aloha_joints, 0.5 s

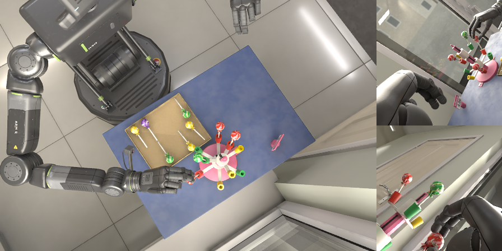R joints 80 50 -67 97 -136 -10 -163, 664 -95 944, 72 59 -37, 10 43 90, 21, tips 15 29 124, 24 65 125, 6 65 125, -10 43 56, -22 42 51. L joints 152 88 -94 121 108 -63 -8, 445 307 1061, 48 -9 -87, -62 66 -41, 33, tips 15 -23 124, 24 -71 126, 6 -71 125, -10 -40 66, -21 -39 60. Torso joints 127. Camera 667 -87 1899, -13 10 -99, 67 74 -1
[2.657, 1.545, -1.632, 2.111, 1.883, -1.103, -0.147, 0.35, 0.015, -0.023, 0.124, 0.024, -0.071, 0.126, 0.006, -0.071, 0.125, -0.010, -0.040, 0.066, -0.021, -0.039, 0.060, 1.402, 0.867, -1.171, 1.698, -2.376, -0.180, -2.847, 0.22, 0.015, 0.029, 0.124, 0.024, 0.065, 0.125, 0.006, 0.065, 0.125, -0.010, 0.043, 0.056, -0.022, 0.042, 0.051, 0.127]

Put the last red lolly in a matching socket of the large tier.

[2.657, 1.545, -1.633, 2.111, 1.883, -1.102, -0.147, 0.35, 0.015, -0.022, 0.124, 0.024, -0.071, 0.126, 0.006, -0.071, 0.125, -0.010, -0.041, 0.065, -0.021, -0.039, 0.059, 1.372, 0.848, -1.160, 1.685, -2.383, -0.187, -2.867, 0.06, 0.016, 0.044, 0.119, 0.023, 0.058, 0.123, 0.006, 0.056, 0.122, -0.010, 0.042, 0.056, -0.021, 0.041, 0.051, 0.127]
